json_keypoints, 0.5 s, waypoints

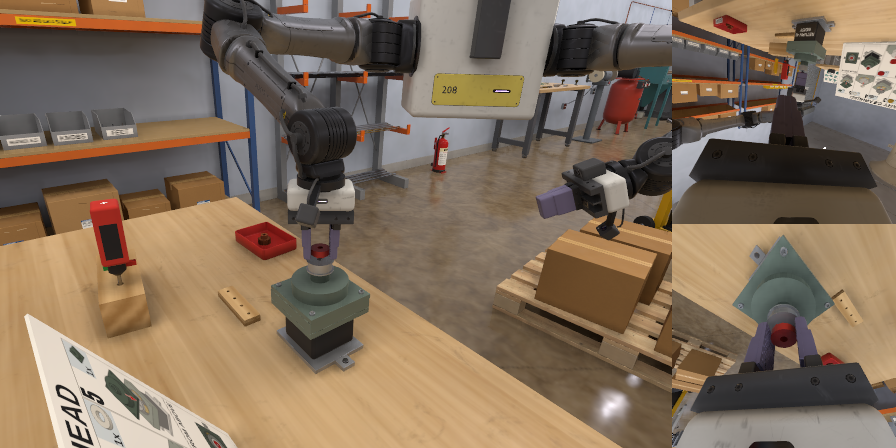R 524 -349 183, 0 0 -100, 6 -100 0, 28. L 443 31 230, -4 -91 -42, 100 -4 0, 0. Base. Camera 1073 -327 467, -91 0 -41, -1 100 2
{"right": {"points": [524.2, -348.7, 302.6, 522.8, -325.0, 182.5, 525.9, -373.4, 182.7]}, "left": {"points": [447.0, 139.5, 280.8, 452.7, 30.3, 230.5, 432.7, 31.1, 230.4]}, "base": [0.0, 0.0, 0.000]}

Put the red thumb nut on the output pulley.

{"right": {"points": [523.6, -349.3, 300.6, 527.6, -340.3, 180.6, 519.4, -358.7, 180.6]}, "left": {"points": [446.8, 139.3, 280.5, 452.5, 30.0, 230.2, 432.4, 30.8, 230.1]}, "base": [0.1, 0.1, 0.000]}
